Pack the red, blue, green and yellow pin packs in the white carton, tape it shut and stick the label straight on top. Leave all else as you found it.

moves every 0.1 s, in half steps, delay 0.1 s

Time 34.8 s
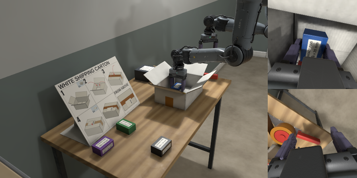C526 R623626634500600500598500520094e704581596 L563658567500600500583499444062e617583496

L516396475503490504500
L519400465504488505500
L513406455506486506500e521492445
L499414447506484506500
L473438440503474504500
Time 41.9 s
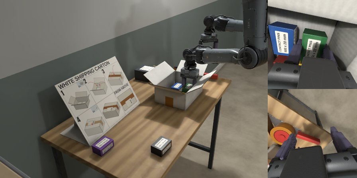C526 R623626634500600500598500520094e704581596 L578658557500600500583500445052e626581485

hold
hold
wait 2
L498500499
hold
hold
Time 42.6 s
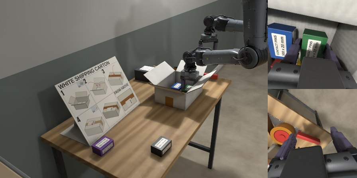C526 R623626634500600500598500520094e704581596 L577659557500600500583500445062e626582485

hold
R500470500 L500460500
R500446500 L500418500
R499460502 L499404502504500505500
R500488500 L499406502508502507500
L500406500511500506500e496494470
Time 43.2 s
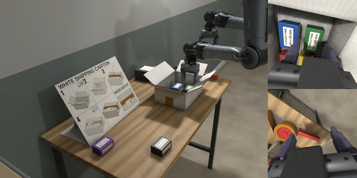C526 R623619634500600500598500520094e704581598 L577645558499600502583502445062e626581481

L498404504511500506500e492494473
L500404504511500506500e490496476
L498406504511500508500e488496480
L498406504511500508500e484498483
L498410504511500506500e482498490
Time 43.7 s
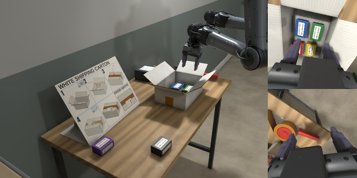C526 R623619634500600500598500520094e704581598 L577619559492599512583513446062e624579474

L499444502507500504500e490500497
Le498500499
hold
L500500500
hold
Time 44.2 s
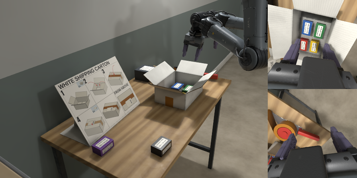C526 R623619634500600500598500520094e704581599 L577607559489598517582519446062e621579472

B500500506
B500500516
B500500527
B500500538
B500500548
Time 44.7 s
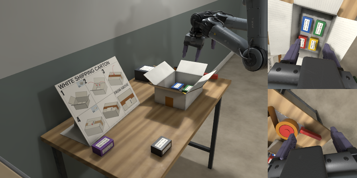C526 R618619632500600500597500525094e701581600 L576607554488598517585519451062e625579470

B500500557
B500500564
B500500570
B499500574
B499500576
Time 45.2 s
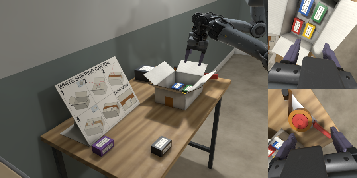C526 R595619618500600500587500550094e683581610 L576607532484598513595519476062e646579464

B500500578
B500500577
L498500501 B500500575
B500500571
B500500565
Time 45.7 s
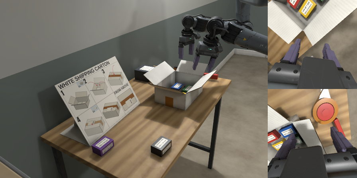C526 R578619599500600500570499571094e667581614 L582607510481598508598519501062e665579463

B500500557
B500500549
B500500540
B500500529
B500500518
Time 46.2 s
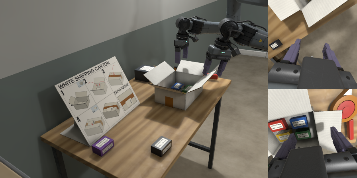C526 R569619582500600500556499583094e652581614 L589607496480598504596519520062e681579466

R500500500
hold
hold
B500500501 E493502
E472507
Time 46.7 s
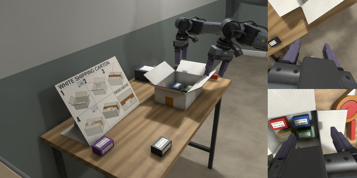C526 R568619580500600500554500584094e650581614 L590607495480598504596519522062e684579467

E442514
E408523
E381530
E363534
E356535
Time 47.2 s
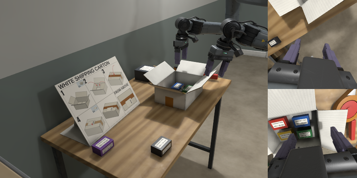C526 R568619580500600500554500584094e650581614 L590607495480598504596519522062e684579467

E362534
E380530
E409523
E445514
hold
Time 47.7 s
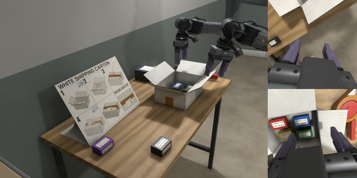C526 R568619580500600500554500584094e650581614 L590607495480598504596519522062e684579467

hold
hold
hold
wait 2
R506500511498502498500 L478506498503484505460
R510502524497506495500 L454510498507470507460
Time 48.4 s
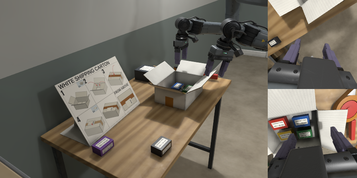C526 R568619580500600500554500584094e650581614 L590607495480598504596519522062e684579467

R511502528497508495500 L445512499507464507460
R511502528497508495500 L446512497507464509500
R514504527497506495500 L446512495507464509460
R514504525495506495500 L448512497507464509460
R512502526496508497500 L448512497507464509471
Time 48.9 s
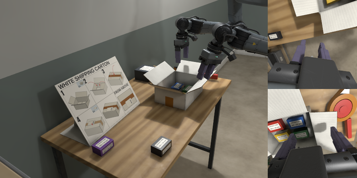C526 R572619587504600497559500581094e655580610 L577610494472596502582523552029e675581467

R512504524497508495500 L448512495509464510500
R512506526497506495500 L448512495509464510500
R510506526497506495500 L448512497507464509500
R510506524497508495500 L448512495507464507500
R511506522497508495500 L446512495507464507500
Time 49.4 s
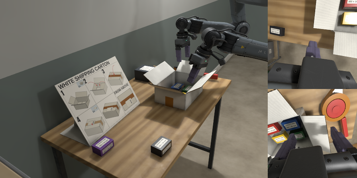C526 R575621595508599492565501576094e659580605 L561614493463593497554524581000e661582464

R511508520496506497500 L448512497507464509500
R508514515496504497500 L448512495507464509500
R503522507 L450512494509464510500
R498526502 L450512498509464510500
R498528498 L452514498507464509500
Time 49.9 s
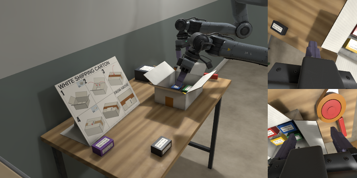C526 R577624598510599488568502574094e660580601 L548617492459591490524521595000e652581465

R497530495 L460522497507466507500
R496530497 L477554504503478505500
R498528500 L494580513502492502500
R500516500 L502558511e516508539
R500506498 L503520505e507502517
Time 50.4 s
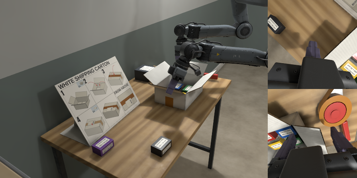C526 R576632598510599489568501574094e660580599 L539629492457589484500517598000e645581472

Le502500502
hold
R500500498
R493498491 L508500512
R483494479 L514496523
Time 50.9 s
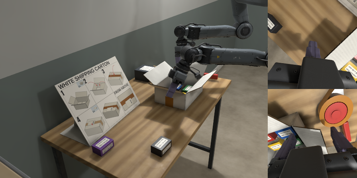C526 R576633597510599489568501574094e659580598 L540631493457589485500517599000e647581474

R477474468 L521474532
R474452461 L524450540
R471450457 L535446557
R467460452 L542454566
R464472447 L549474573
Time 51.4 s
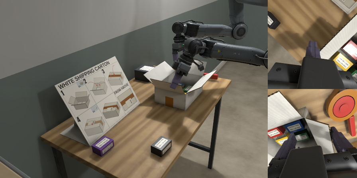C526 R570625589510599489568501574094e653581603 L546622503456589484500517599000e642579467

R465482445 L550494577
R463494445 L550512575
R463502445 L549524571
R466510450500500500500 L542536562
R471518455 L536544553
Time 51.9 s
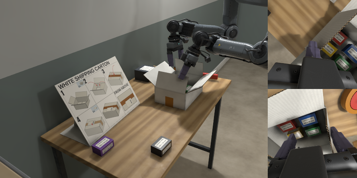C526 R559621573511599489568501574094e638583600 L560622524456589484500518598000e627574464

R474528461 L523552534
R477536466 L511560516
R481542470500500500500 L500554498
R484546473 L494542485
R490538472 L492524485
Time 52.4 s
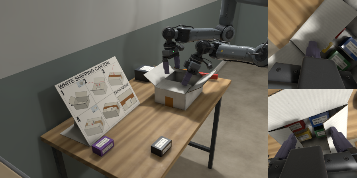C526 R553630563512599490568499574094e632583594 L563636530457589485500517599000e639580473

R499530471
R501530480
R502530490
R501520496
hold
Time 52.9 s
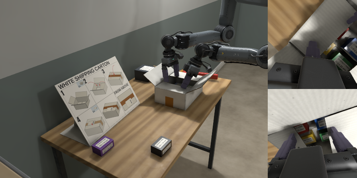C526 R552638559511599490567500574094e631582591 L563638529457589485500517599000e640580473

hold
hold
L498470500503514505500
L498440502509528508500
L499430504511532508500
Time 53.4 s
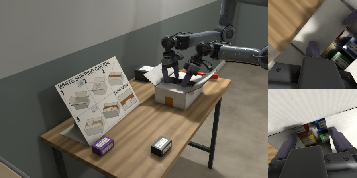C526 R552639559511599490568500574094e632582591 L563634528454588490507515599000e641580471

L505434507511532508540
L520448503511534508540
L539466496511534508540
L556484491511534508540
L565494489512534510540
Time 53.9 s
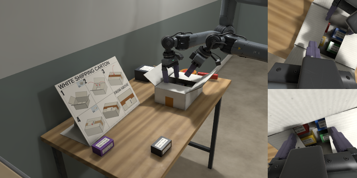C526 R552639559511599490568500574094e632582591 L568620529449585514537506593003e661582465

L569500485512532510540
L571500486511532508535
L573498488511534508500
L575498488511534508500
L575500488511534508500
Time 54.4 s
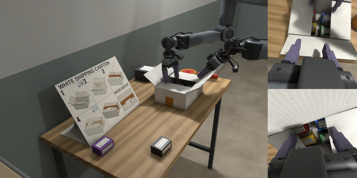C526 R552639559511599490568500574094e632582591 L588619525450578539563502578060e695576467

L573502490511534506500
L566510491511532506500
L554526493511528506500
L526560500508516503500
L497582506502506500500
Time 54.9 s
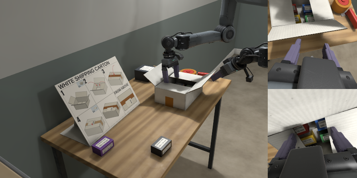C526 R552639559511599490568500574094e632582591 L605623522459570559582500557060e703567452

L479556515
L471514517
L466476521
L463452526e472520520
L456444531
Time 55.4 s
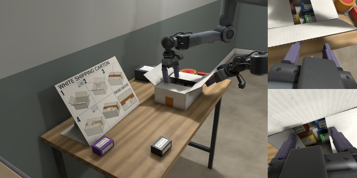C526 R552639559511599490568500574094e632582591 L598629527460570559583500556060e697572456

L447448536
L438462540
L434478544
L434500544
L436518542
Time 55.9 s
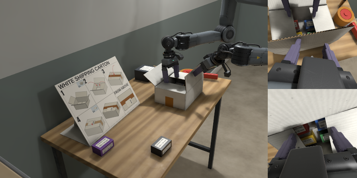C526 R552639559511599490568500574094e632583591 L582620538460570559583499556060e682579464

L441536537
L450548534
L463554528
L474550524
L485538516
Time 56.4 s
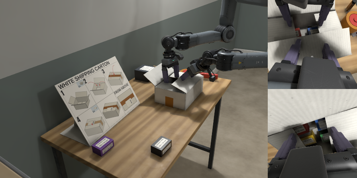C526 R552639559511599490568500574094e632582591 L570631546460570559583500557060e669582472

L497526508
L502516500
hold
hold
hold
R500458502501492506500
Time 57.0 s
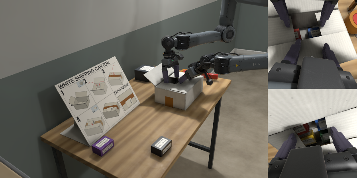C526 R552639559511599490568500574094e632582591 L568635548460569560583500556060e666583473

R495418505502484512460
R481416529502480514460
R469438554502478514460
R455464574502478514500
R449488585502480514500
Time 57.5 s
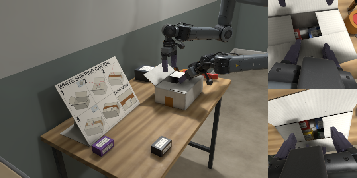C526 R548623565502600492556506582094e631583598 L568635548460569560583500556060e666583473

R446496590502480514460
R446498592502480514460
R444498592502480514460
R449508585502482512460
R473542552503488509460
